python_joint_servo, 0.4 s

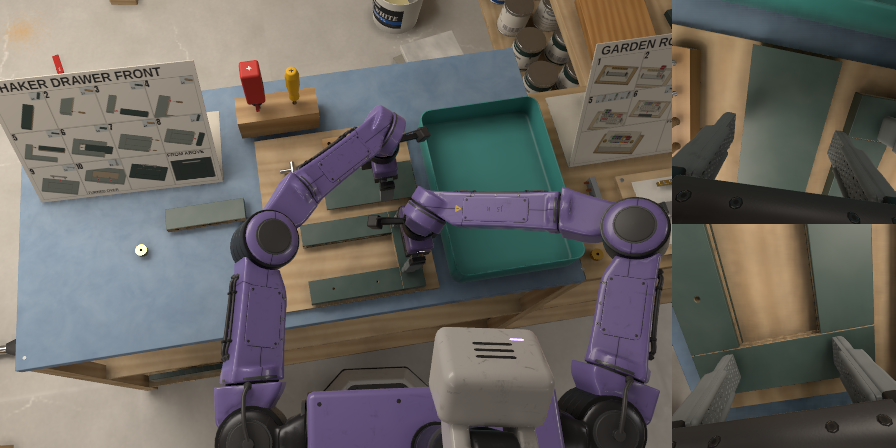R joints 102 23 60 103 80 68 -42, 445 -32 900, -1 11 -99, 99 12 0, 94. L joints 94 2 64 52 90 82 -62, 605 7 919, 0 -7 -100, -99 -12 1, 94. Torso joints 795. Base. Camera 86 125 2066, 33 -1 -94, -4 -100 0
right.servo_j([1.781, 0.406, 1.049, 1.794, 1.402, 1.182, -0.730])
right.gripper.move(0.094)
left.servo_j([1.642, 0.043, 1.110, 0.909, 1.565, 1.434, -1.083])
left.gripper.move(0.094)
torso.move(0.795)
base.move(0.000, 0.000, 0.000)

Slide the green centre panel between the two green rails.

right.servo_j([1.769, 0.413, 1.043, 1.793, 1.395, 1.165, -0.729])
left.servo_j([1.593, -0.043, 1.062, 0.799, 1.536, 1.461, -1.101])
